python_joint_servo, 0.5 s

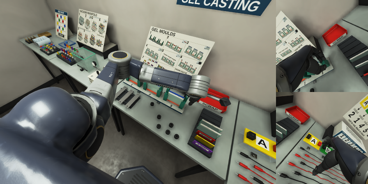R joints 80 66 -63 111 62 -87 17, 452 -360 203, 0 0 -100, 100 0 0, 96, tips 15 -12 123, 21 106 124, 4 106 125, -13 107 122, -28 104 102. L joints 21 85 -92 92 48 -78 77, 546 29 140, 2 1 -100, -100 0 -2, 13, tips 15 -33 125, 24 -61 125, 7 -61 125, -10 -41 65, -21 -39 59. Torso joints 559. Base. Head 37 49. Camera 96 46 618, 52 40 -75, 60 -80 0
right.servo_j([1.405, 1.146, -1.108, 1.942, 1.074, -1.515, 0.298])
right.gripper.move(0.096)
right.move_thumb(0.015, -0.012, 0.123)
right.move_index(0.021, 0.106, 0.124)
right.move_middle(0.004, 0.106, 0.125)
right.move_ring(-0.013, 0.107, 0.122)
right.move_little(-0.028, 0.104, 0.102)
left.servo_j([0.359, 1.479, -1.603, 1.613, 0.832, -1.365, 1.337])
left.gripper.move(0.013)
left.move_thumb(0.015, -0.033, 0.125)
left.move_index(0.024, -0.061, 0.125)
left.move_middle(0.007, -0.061, 0.125)
left.move_ring(-0.010, -0.041, 0.065)
left.move_little(-0.021, -0.039, 0.059)
torso.move(0.559)
base.move(0.000, 0.000, 0.000)
head.move(0.647, 0.850)

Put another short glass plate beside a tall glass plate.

right.servo_j([1.404, 1.147, -1.106, 1.943, 1.075, -1.516, 0.300])
left.servo_j([-0.006, 1.433, -1.605, 1.387, 0.788, -1.418, 1.465])
left.move_thumb(0.015, -0.032, 0.125)
left.move_little(-0.021, -0.039, 0.060)
